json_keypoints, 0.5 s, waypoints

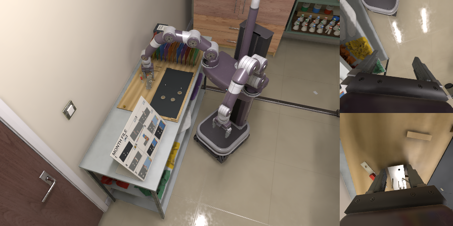R 378 -554 28, 0 0 -100, -75 67 0, 56. L 403 228 114, 0 0 -100, 0 100 0, 94. Base. Camera 1134 680 1482, -35 -47 -81, -74 67 -6
{"right": {"points": [377.7, -553.7, 148.0, 406.4, -579.4, 28.2, 349.7, -528.7, 27.9]}, "left": {"points": [403.1, 228.0, 233.5, 402.9, 285.2, 113.6, 402.9, 171.2, 113.4]}, "base": [0.0, 0.0, 0.000]}

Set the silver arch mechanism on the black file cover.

{"right": {"points": [378.0, -554.2, 147.4, 396.5, -570.6, 27.5, 359.7, -537.8, 27.4]}, "left": {"points": [403.4, 227.9, 233.4, 403.1, 285.0, 113.5, 403.1, 171.0, 113.4]}, "base": [0.1, 0.0, 0.000]}
